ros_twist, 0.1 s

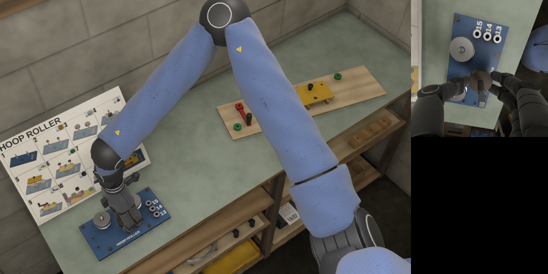R 629 -510 78, 0 0 -100, -68 73 0, 39, tips 0 -31 176, 15 32 178, -15 30 178. Base. Camera 376 228 1407, 0 -62 -79, -100 2 -2

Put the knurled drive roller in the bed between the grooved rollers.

twist: {linear: {x: 0.003, y: -0.004, z: -0.039}, angular: {x: 0.01, y: 0.00, z: -0.09}}
gripper: {position: 0.024}
thumb: {thumb_x: 0.000, thumb_y: 0.000, thumb_z: 0.000}
index: {index_x: 0.000, index_y: 0.000, index_z: 0.000}
middle: {middle_x: 0.000, middle_y: 0.000, middle_z: 0.000}
cmd_vel: {linear: {x: 0.000, y: 0.000}, angular: {z: 0.00}}
